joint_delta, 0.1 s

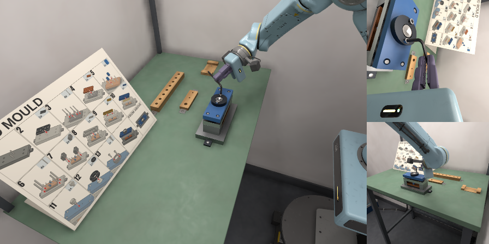R joints -6 38 -35 109 64 96 -74, 608 -13 152, 49 76 -43, 29 33 90, 4. Torso joints 516. Camera 440 576 570, 33 -62 -71, -91 -41 -6

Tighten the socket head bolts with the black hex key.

R495497495512516490502496
